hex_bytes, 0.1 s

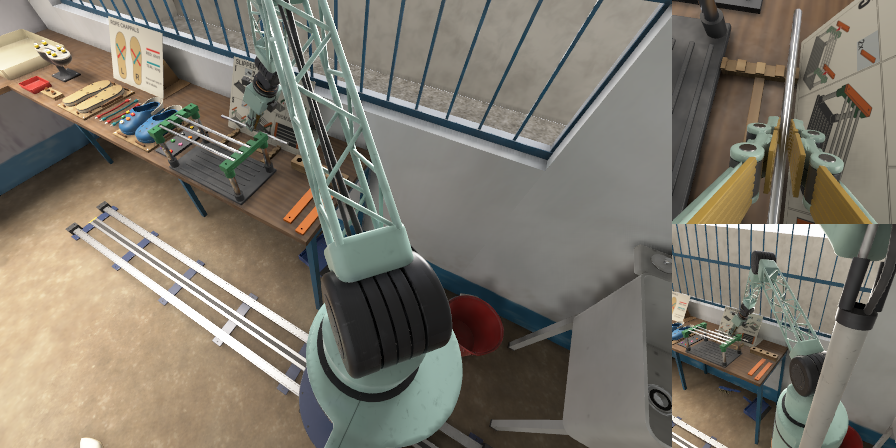R -363 752 1067, -45 85 28, 52 -1 86, 11. Base. Camera 843, 0 81 58, 100 0 0

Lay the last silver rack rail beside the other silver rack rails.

8917B970E800800800FFD800800800
